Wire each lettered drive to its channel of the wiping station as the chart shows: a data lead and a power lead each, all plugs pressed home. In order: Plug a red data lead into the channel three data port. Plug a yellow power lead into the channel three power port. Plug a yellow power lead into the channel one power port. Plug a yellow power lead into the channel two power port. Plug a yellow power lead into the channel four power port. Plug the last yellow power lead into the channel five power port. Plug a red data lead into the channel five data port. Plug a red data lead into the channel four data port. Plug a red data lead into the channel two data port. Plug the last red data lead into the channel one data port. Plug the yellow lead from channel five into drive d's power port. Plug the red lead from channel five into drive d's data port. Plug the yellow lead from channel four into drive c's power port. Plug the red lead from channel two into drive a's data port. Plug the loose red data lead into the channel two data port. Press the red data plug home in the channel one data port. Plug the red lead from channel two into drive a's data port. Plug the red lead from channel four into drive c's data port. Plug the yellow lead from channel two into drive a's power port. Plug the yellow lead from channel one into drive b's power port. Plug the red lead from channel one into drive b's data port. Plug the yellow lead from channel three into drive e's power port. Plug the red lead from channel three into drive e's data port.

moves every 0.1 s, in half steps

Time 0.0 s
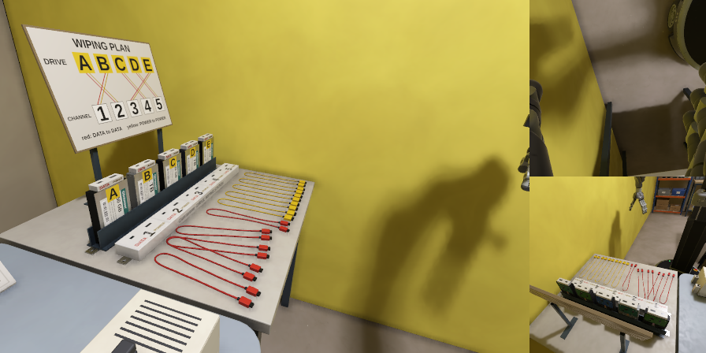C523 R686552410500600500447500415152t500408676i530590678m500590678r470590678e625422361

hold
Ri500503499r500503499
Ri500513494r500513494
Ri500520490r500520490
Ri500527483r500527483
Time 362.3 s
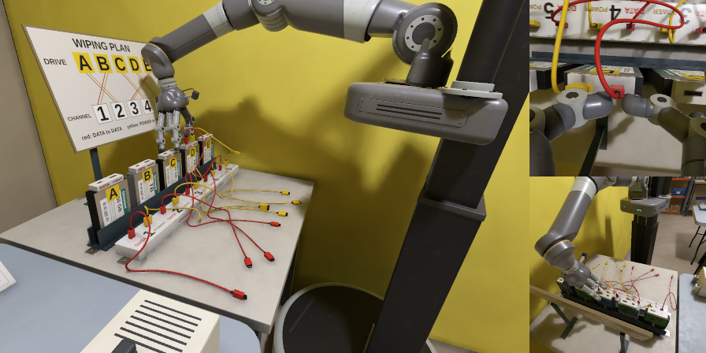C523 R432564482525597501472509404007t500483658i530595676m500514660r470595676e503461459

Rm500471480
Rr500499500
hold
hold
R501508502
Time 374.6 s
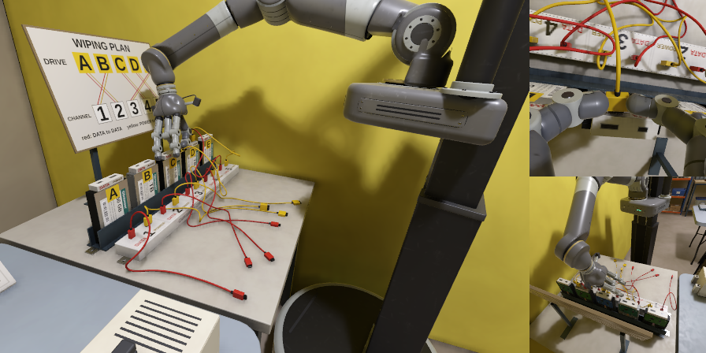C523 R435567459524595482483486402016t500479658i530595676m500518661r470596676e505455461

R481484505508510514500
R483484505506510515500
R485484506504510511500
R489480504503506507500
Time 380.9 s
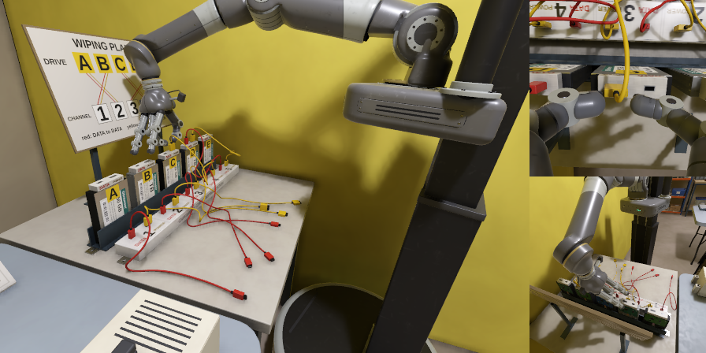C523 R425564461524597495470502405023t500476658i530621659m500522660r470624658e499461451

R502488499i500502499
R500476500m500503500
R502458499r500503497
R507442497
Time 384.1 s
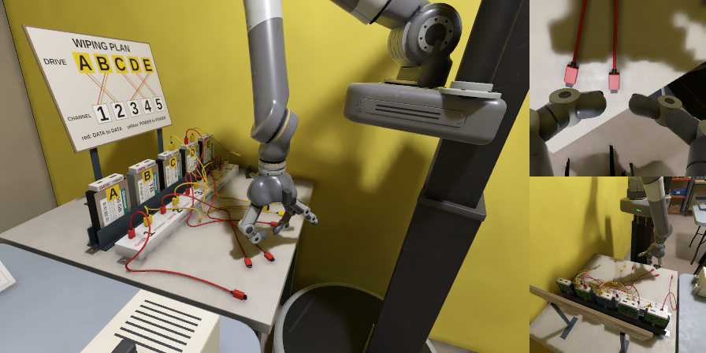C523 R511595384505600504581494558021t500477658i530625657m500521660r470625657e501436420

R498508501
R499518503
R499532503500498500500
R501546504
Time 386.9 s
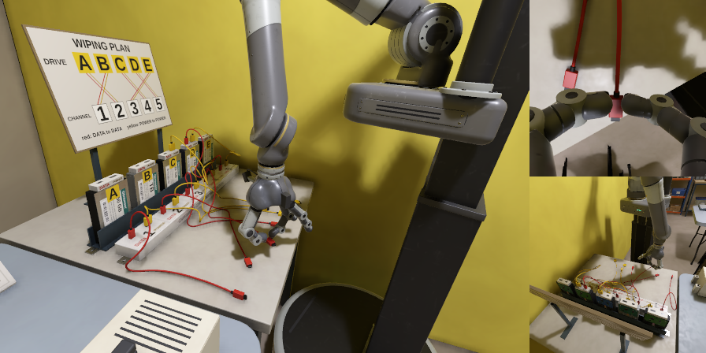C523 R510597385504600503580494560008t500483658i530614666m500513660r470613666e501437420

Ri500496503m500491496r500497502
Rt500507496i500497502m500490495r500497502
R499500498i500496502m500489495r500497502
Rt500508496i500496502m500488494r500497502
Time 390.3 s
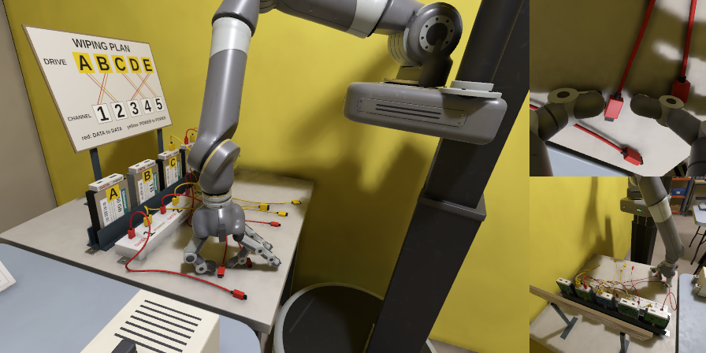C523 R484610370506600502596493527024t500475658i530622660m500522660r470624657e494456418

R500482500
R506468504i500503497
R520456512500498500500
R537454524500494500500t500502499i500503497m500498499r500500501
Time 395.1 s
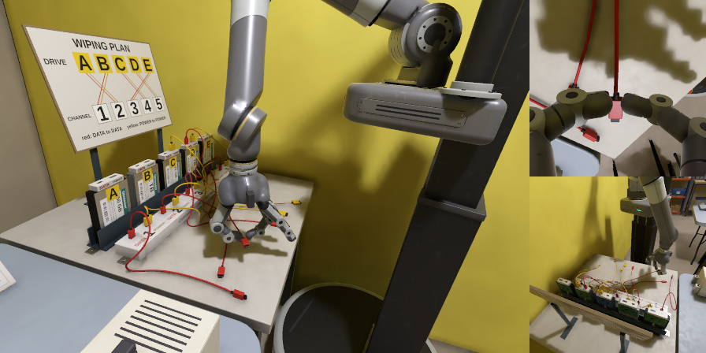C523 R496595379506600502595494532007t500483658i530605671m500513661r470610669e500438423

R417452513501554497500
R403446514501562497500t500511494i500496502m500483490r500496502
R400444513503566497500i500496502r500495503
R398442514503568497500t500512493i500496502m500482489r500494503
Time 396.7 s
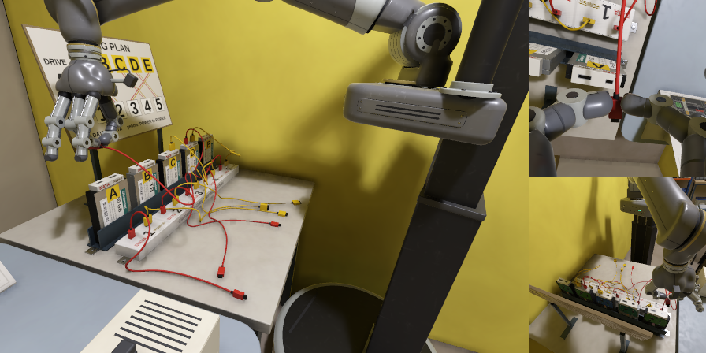C523 R410547391508599485491486401007t500483659i530595676m500513660r470596676e496451424

R522552489496502478500
R544574485494492474500
R545578484495488476500
R535574491498490484500
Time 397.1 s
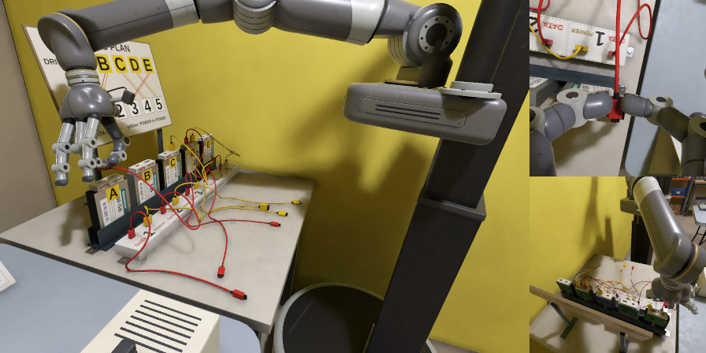C523 R416560388526595481486484402007t500483659i530595676m500513660r470596676e492469418

R519564495498496490500
R496538501499500498500
R483512505501502504500
R480492508505506507500
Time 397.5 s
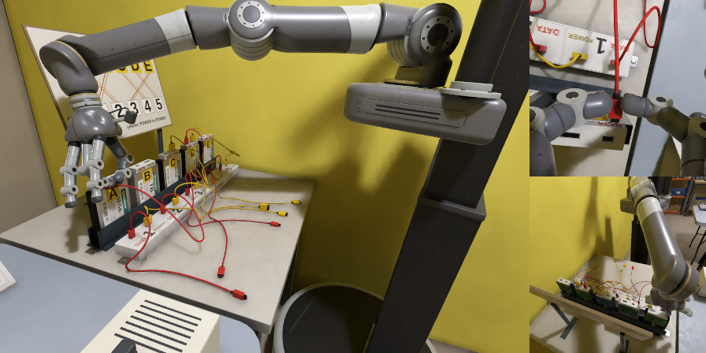C523 R417569388529594481487484402007t500483659i530595676m500513660r470596676e492481414

R483486507506510510500
R481482507506510515500
R481482507506510515500
R481484505505510513500
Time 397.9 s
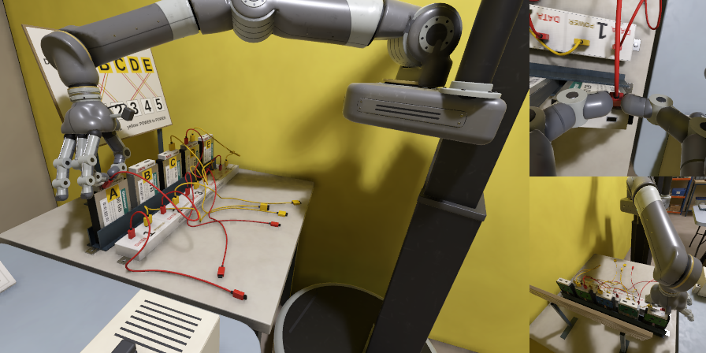C523 R413566389519597484481488403007t500483659i530595676m500513660r470596676e492470418

R481484505505510513500
R487482505506508510500e503468518
R491476504505506507500e502476510
R485476506511506502500
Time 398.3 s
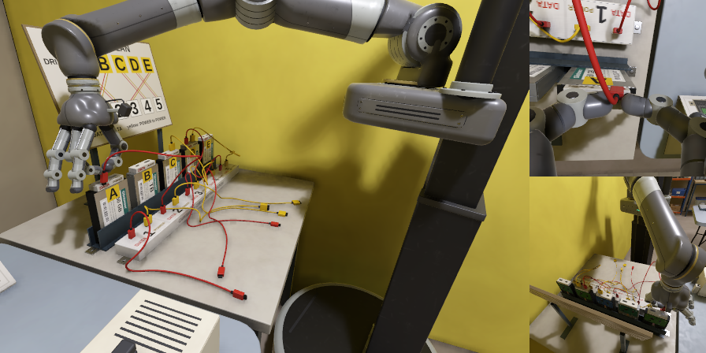C523 R409562390511598487475490404007t500483659i530595676m500513660r470596676e493463421

R481478505521506498500
R487490501516504498500
hold
hold
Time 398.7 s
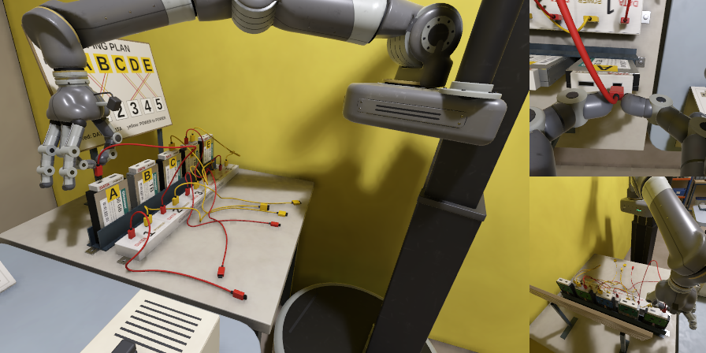C523 R406559391512599497472500404007t500483659i530595676m500513660r470596676e492467413

R501498502
hold
hold
hold
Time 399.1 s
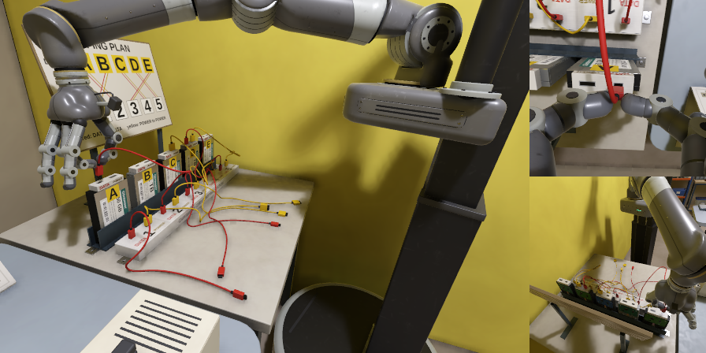C523 R407559391512599497472500404007t500483659i530595676m500513660r470596676e492467413

hold
hold
hold
hold
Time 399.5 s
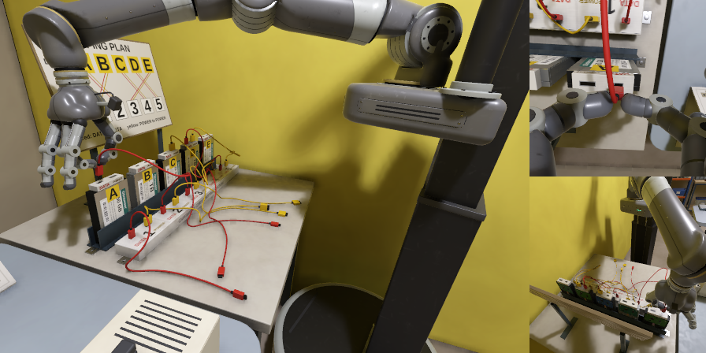C523 R407559391512599497472500404007t500483659i530595676m500513660r470596676e492467413

hold
hold
hold
hold
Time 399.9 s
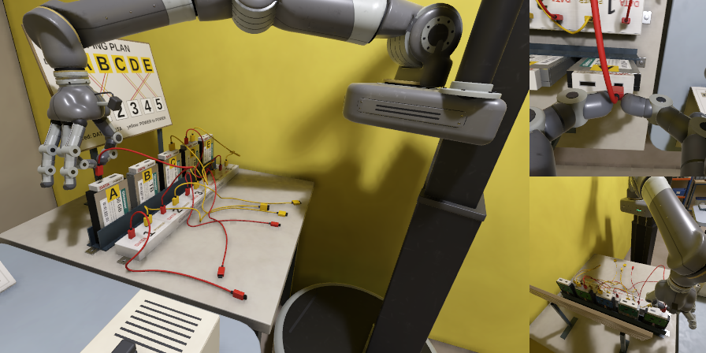C523 R407559391512599497472500404007t500483659i530595676m500513660r470596676e492467413

hold
R500504496505500502500
R502508493510500503500
R502510493507502502500
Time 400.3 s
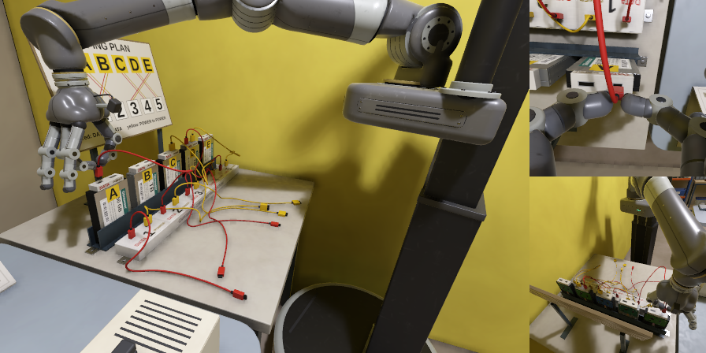C523 R407560391511599499472502404007t500483659i530595676m500513660r470596676e493466412

R498510501
hold
R500500500
hold
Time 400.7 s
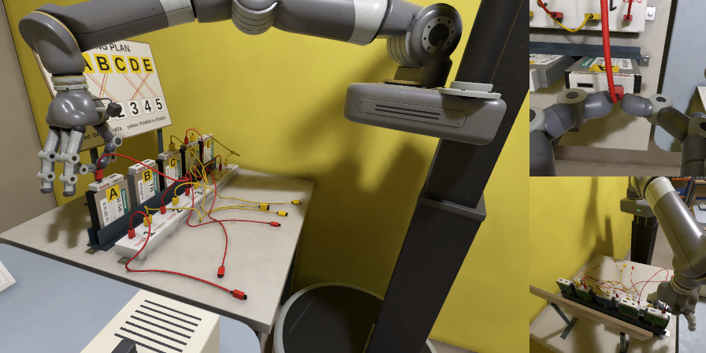C523 R406561391511599501471504404007t500483659i530595676m500513660r470596676e492468411

hold
hold
hold
hold
R499500503
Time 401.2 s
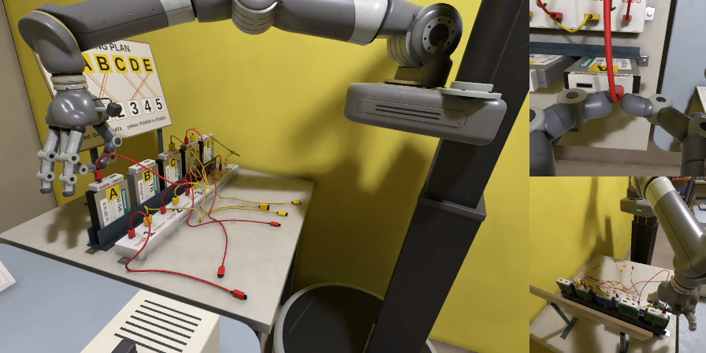C523 R406561390510599501471504404007t500483659i530595676m500513660r470596676e492467411

R499502503
R499504503
R498504501
R500506500
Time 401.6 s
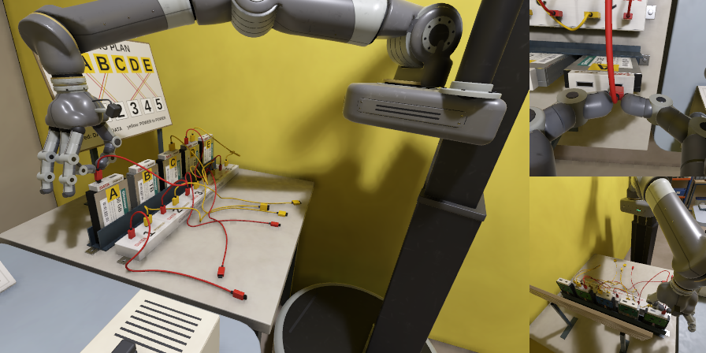C523 R406562391510599501471504404007t500483659i530595676m500513660r470596676e492469411

R500506500
R501506502
R503512501
R502516499
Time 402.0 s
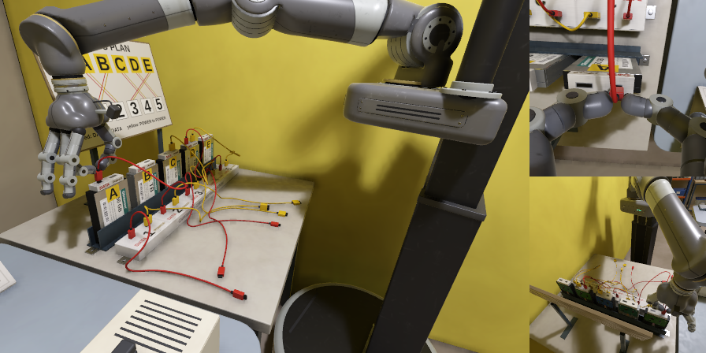C523 R406562391510599501471504404007t500483659i530595676m500513660r470596676e492469411

R503518501t500513491m500481489r500499500
R503520501
R503524501
R503524501
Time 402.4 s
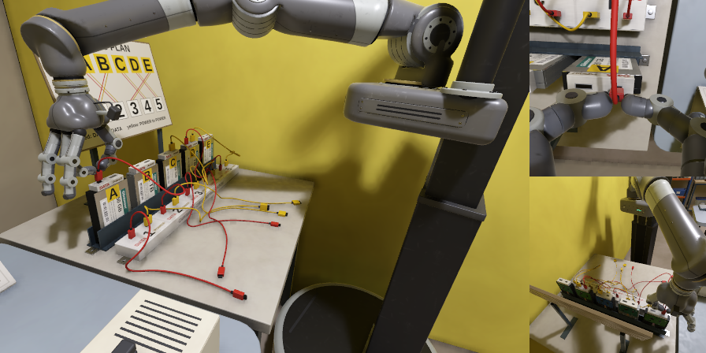C523 R406563391510600501471504404008t500483658i530595676m500513659r470594676e492469411

Rt500513493m500480489
hold
hold
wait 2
R503518501t500512494m500482491
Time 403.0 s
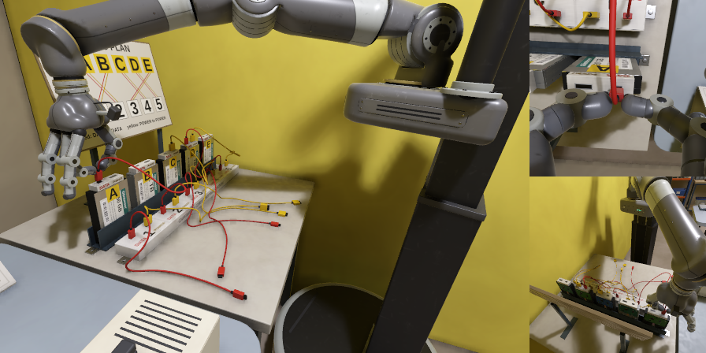C523 R406563391510600501471504404008t500482658i530595676m500513659r470594676e492469411

R503514501t500511495m500484492
R501504502t500510495
R501496502m500486493
R501490502t500509495
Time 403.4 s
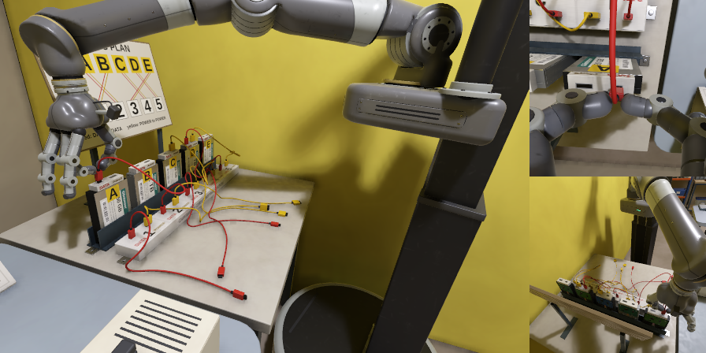C523 R406563391510599501471504404007t500482658i530595676m500513660r470594676e492469411

R500484500
R500484500m500487493
R500490500
hold
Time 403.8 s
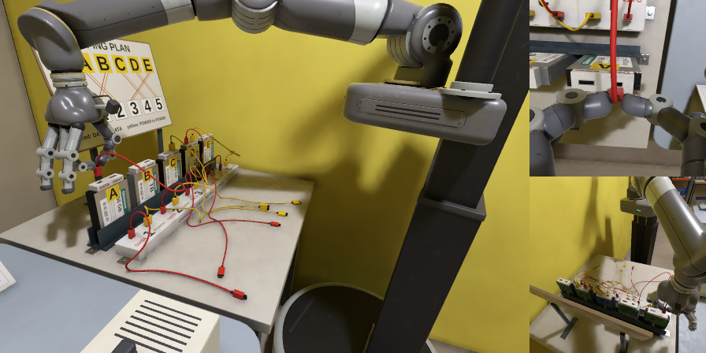C523 R406560391510599501471504404007t500483658i530595676m500513660r470594676e493467411

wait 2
R500500500
hold
R502500499501500497500t500512493i500501499m500483490r500501500
R507502497500502496500t500513493m500481489
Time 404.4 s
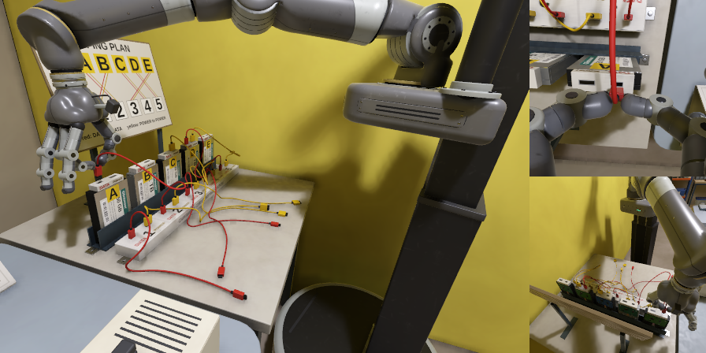C523 R406560391511599501471505404007t500483658i530595676m500513660r470595676e492468410

R507506495498502494500i500500499
R502506499m500480488r500499500
R501508502i500499501
hold
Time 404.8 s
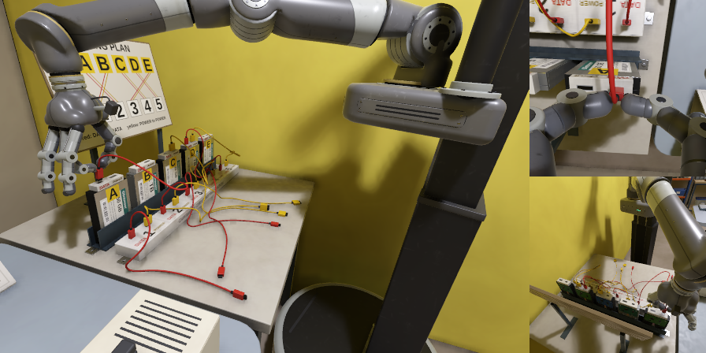C523 R407561390514599500471504405007t500483659i530595676m500513660r470594676e492472409

hold
hold
hold
R498500501
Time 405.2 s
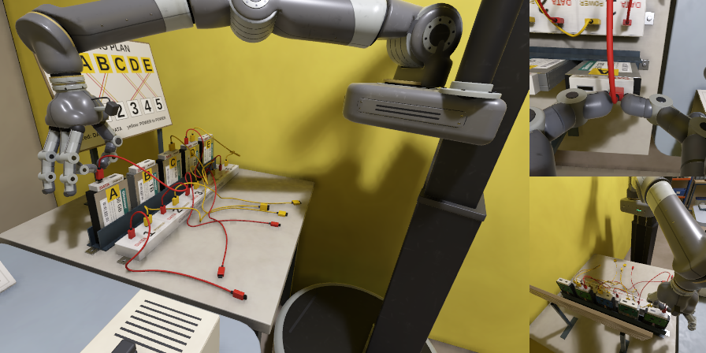C523 R407561391514599500470504405007t500483659i530594677m500513660r470594676e492472409

R497500503
R499504503
R498506501
R498504501
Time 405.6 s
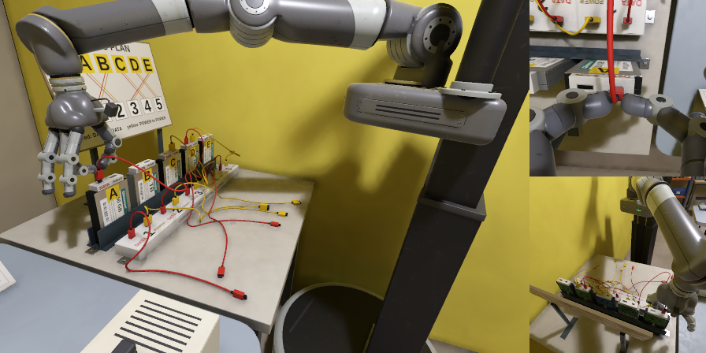C523 R406562391514599500470504405007t500483659i530594677m500513660r470594676e492474408

R498504501
R500506500
R502510499
R502512499
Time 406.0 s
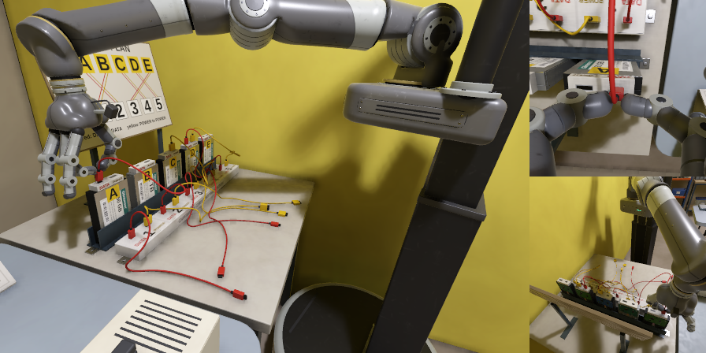C523 R406563391514599500470504405007t500483659i530594677m500513660r470594676e492476408

R502514499
R502518499
R503520501
R504520500
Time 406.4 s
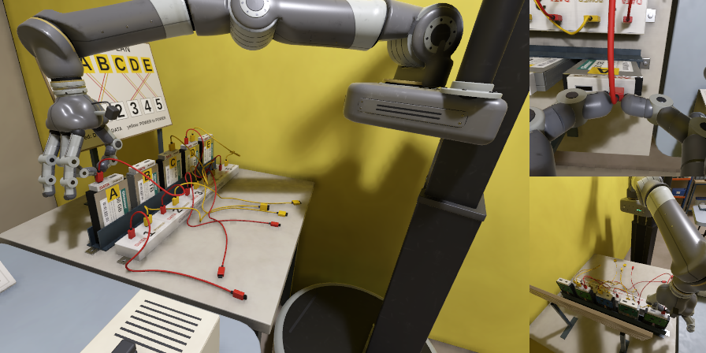C523 R406564391513599500470504405007t500483659i530594677m500513660r470594676e492476408

hold
R502518499
hold
hold
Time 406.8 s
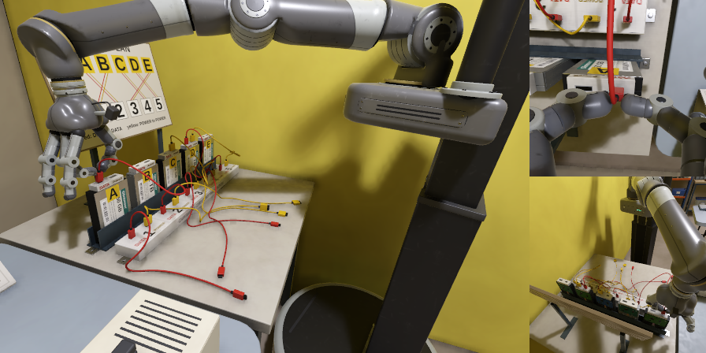C523 R406564391513599500470504405007t500482658i530594677m500513660r470594676e492476408

hold
R502520499t500515491i500501499m500478487r500501500
Rt500519488m500473482
Rm500472481
Rr500499500
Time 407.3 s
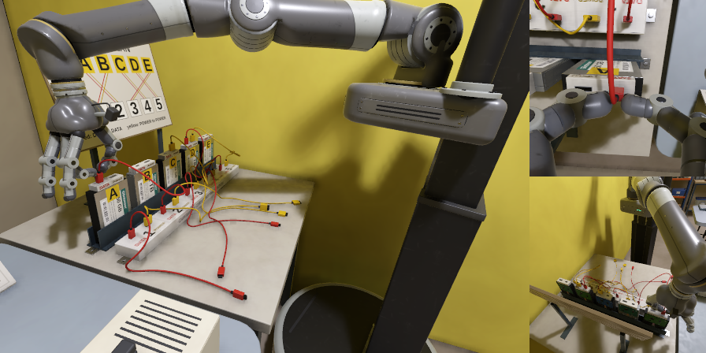C523 R406564391513599500470504405007t500483658i530595676m500513660r470596676e492477408

hold
Ri500500501m500471480
hold
hold
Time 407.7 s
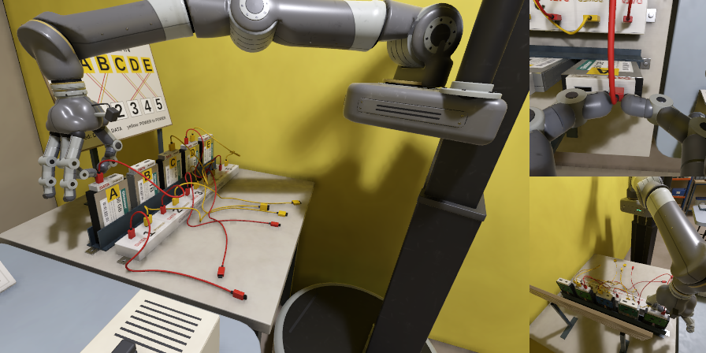C523 R406564391513599500470504405007t500483658i530596676m500513660r470594676e492477408

R499506498
R499500498t500515491m500477486
R499498498t500505497m500492496
Rt500499500m500501500
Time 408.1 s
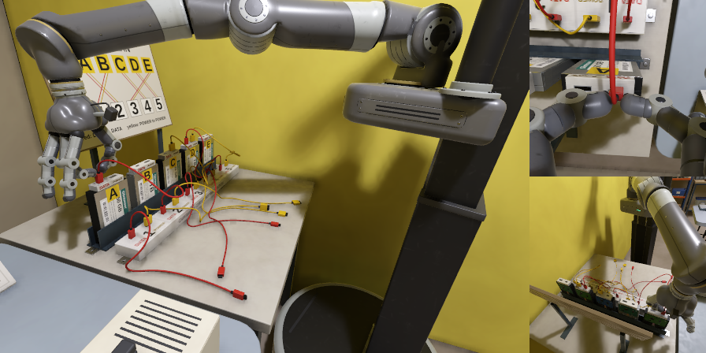C523 R406564391514599501471505405007t500482659i530595677m500513660r470594676e492478407

Rt500498500m500502500
Rt500496500m500504500
Rm500504500
R500500500t500498500i500515492m500503500r500514493
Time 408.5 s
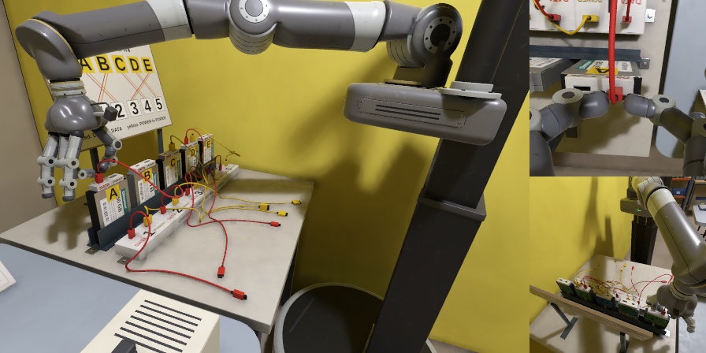C523 R406564391514599500470504405014t500479659i530596676m500516660r470595676e492478407

Rt500500499i500521487m500502500r500520489
Ri500520487
Ri500513490r500515490
Ri500510492r500512491
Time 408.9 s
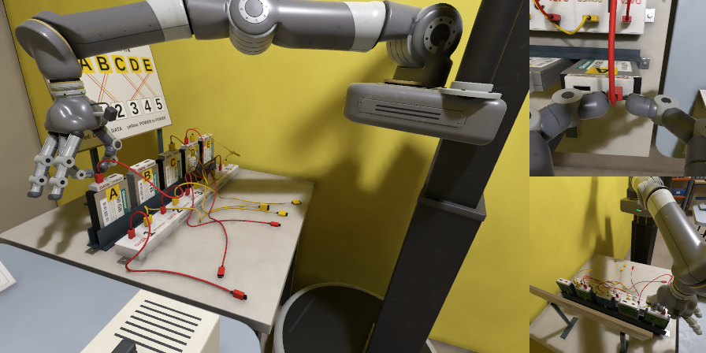C523 R406564391514599500470504405015t500479658i530617663m500518660r470615665e492478407

Ri500507494r500509493
hold
R500498500t500497500m500503500
R500490500i500501499
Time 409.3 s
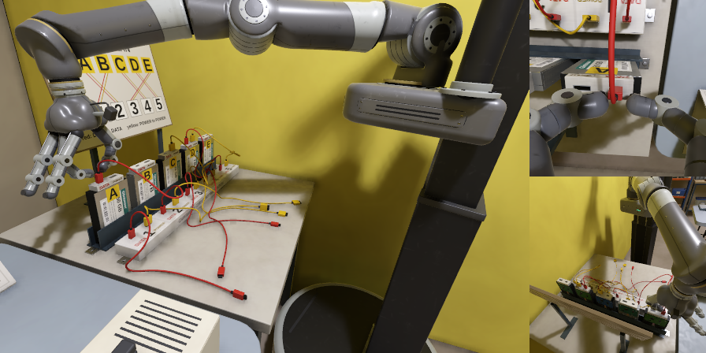C523 R406564391514599500470504405016t500479658i530624657m500518660r470624658e492478407

R500478500t500498500r500501499
R503456501
R508442499
R519446495500496500500
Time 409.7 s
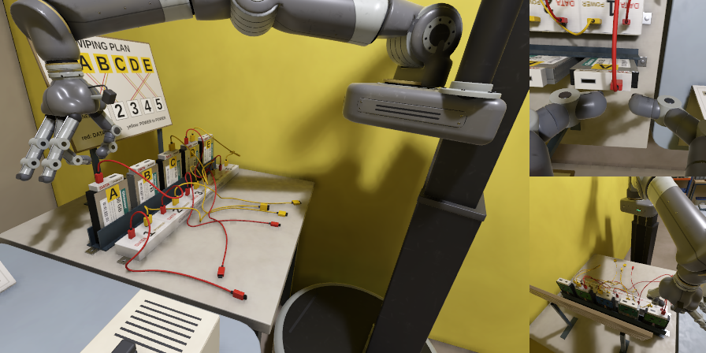C523 R406556390513599500470504405020t500477658i530624657m500521660r470625657e492469409

R533456491500490500500
R546476491501484502500
R557506486499476503500
R563526484498468501500
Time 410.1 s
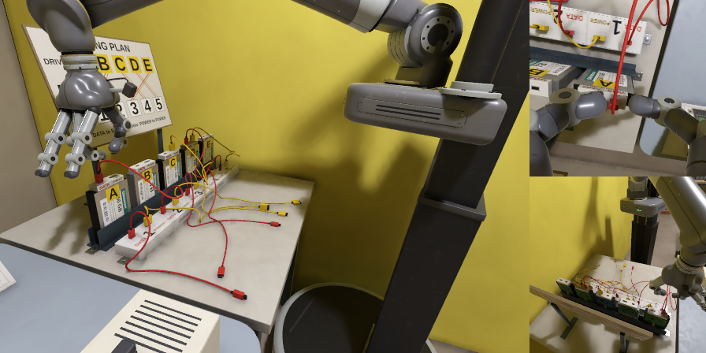C523 R418552388512599502486504401020t500477658i530624657m500521660r470625657e496448415

R569538484496458501500e517452532
R582548479495446504500e516456535
R590554478495438504500
R589556476494434502500
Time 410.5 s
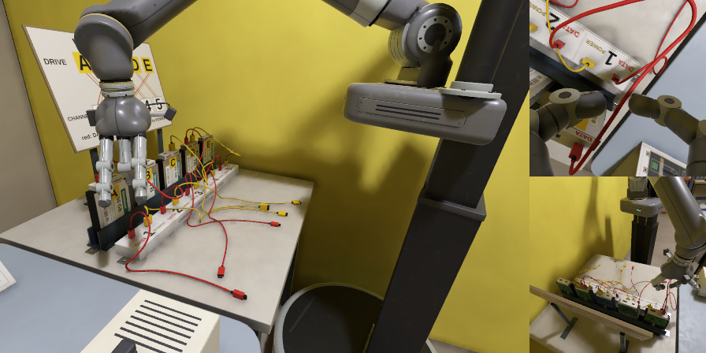C523 R436563383507600504529501404020t500477658i530624657m500521660r470625657e500438422

R589560474494432502500
R587558477494434502500
R590558478494434500500
R589558476494434500500
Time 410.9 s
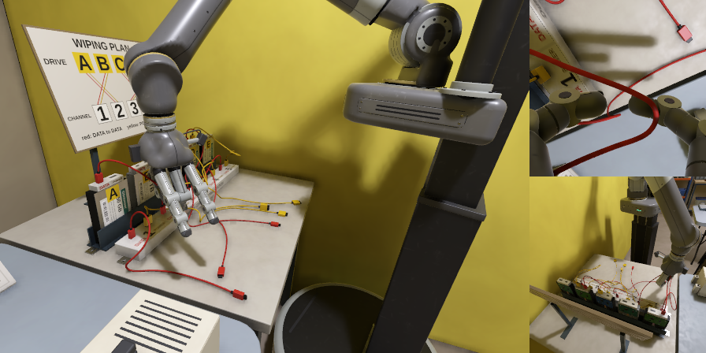C523 R453575378505600503569499428020t500477658i530624657m500521660r470625657e501436424

R587558477493434498500
R589558476495434498500
R586556477495436498500
R582554479495438498500
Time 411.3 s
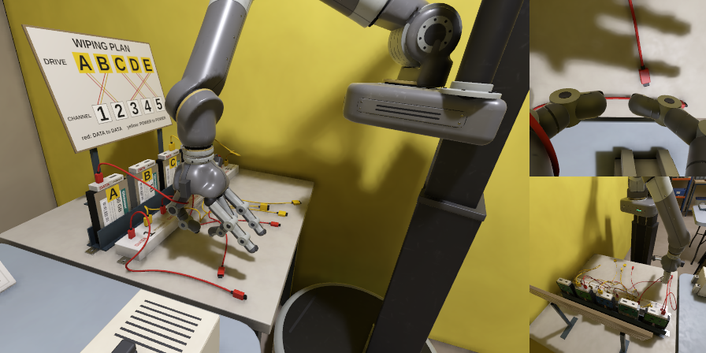C523 R475589372505600501597496477020t500477658i530624657m500521660r470625657e500439422

R569544484495450498500
R547530488497466497500
R529516491499482498500
R511506496501494502500
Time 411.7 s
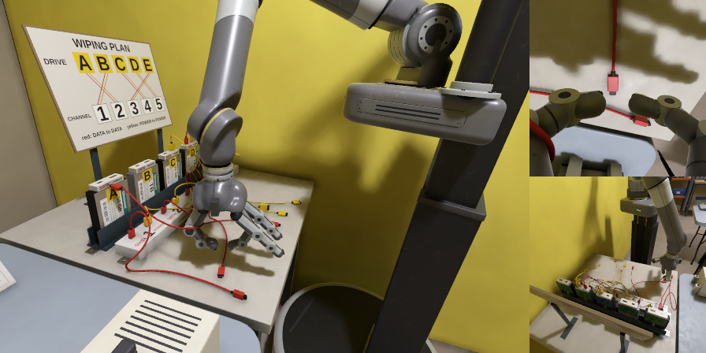C523 R484595369506600500600494500021t500477658i530624657m500521660r470625657e498443419

hold
R498498501500500500500
hold
hold
